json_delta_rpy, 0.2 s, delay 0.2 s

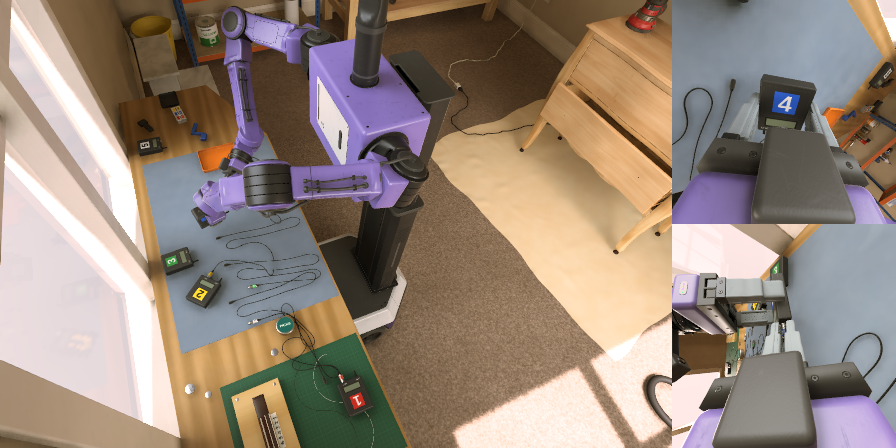R 438 -124 866, 66 61 -43, 17 -69 -71, 9. L 491 -82 857, 14 -48 -86, 23 -83 50, 64. Base. Camera 445 710 1860, -25 -51 -82, -92 38 5

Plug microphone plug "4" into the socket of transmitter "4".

{"right": {"position": {"x": -1.4, "y": -0.3, "z": -0.1}, "grip": 0.00}, "left": {"grip": 0.58}}
